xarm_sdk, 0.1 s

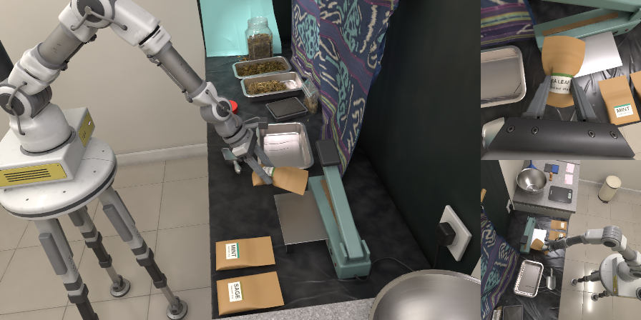R 627 -127 127, 49 -10 -86, -32 -94 -7, 39. Camera 545 -879 798, 1 78 -63, 99 -9 -10
arm.set_servo_cartesian([627.4, -127.0, 127.5, -175.4, -29.8, -21.2])
arm.set_gripper_position(414)

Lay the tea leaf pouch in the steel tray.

arm.set_servo_cartesian([638.8, -89.0, 127.9, -173.0, -30.9, -32.0])
arm.set_gripper_position(411)
